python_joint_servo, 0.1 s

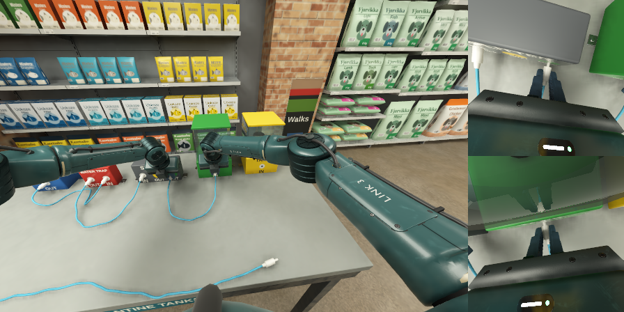R joints 89 -1 -108 49 -100 61 -124, 650 3 53, 41 0 -91, 1 -100 0, 13. L joints 94 28 -114 71 81 -53 49, 646 192 53, 42 1 -91, -2 -100 -1, 13. Torso joints 401. Base. Camera 115 -11 497, 82 -11 -56, -13 -99 0
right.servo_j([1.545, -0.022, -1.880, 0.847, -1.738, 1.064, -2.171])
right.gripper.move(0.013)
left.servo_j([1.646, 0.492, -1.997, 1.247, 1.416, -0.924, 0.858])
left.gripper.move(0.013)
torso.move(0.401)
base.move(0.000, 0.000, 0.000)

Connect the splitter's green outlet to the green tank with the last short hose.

right.servo_j([1.541, -0.025, -1.881, 0.830, -1.745, 1.053, -2.175])
right.gripper.move(0.000)
left.servo_j([1.643, 0.488, -1.995, 1.235, 1.405, -0.909, 0.859])
left.gripper.move(0.000)
